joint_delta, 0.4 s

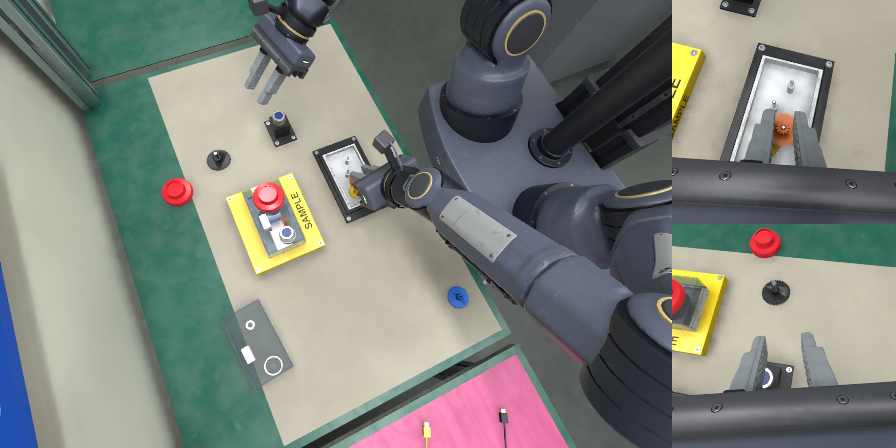R joints 6 18 -23 124 92 18 48, 473 -319 119, 65 16 -74, 23 -97 0, 32. L joints -2 55 34 123 60 -13 57, 345 -110 55, 12 -63 -77, -98 -17 -1, 17. Torso joints 499. Camera 562 127 687, -19 -24 -95, -91 42 7

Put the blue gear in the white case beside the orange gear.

R499498500499492499509500 L375353238491516742505519 T499
